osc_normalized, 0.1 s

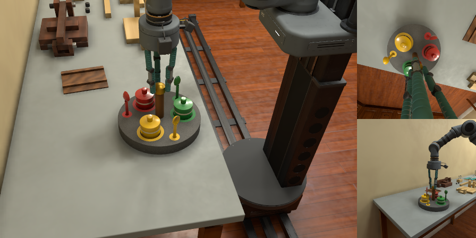R 560 254 1033, 0 0 -100, 90 -45 0, 33. Base. Camera 677 1046 1647, -16 -72 -68, -98 19 3

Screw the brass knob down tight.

[0.000, 0.000, 0.000, 0.000, 0.000, -0.309, 0.55, 0.000, 0.000, 0.000]
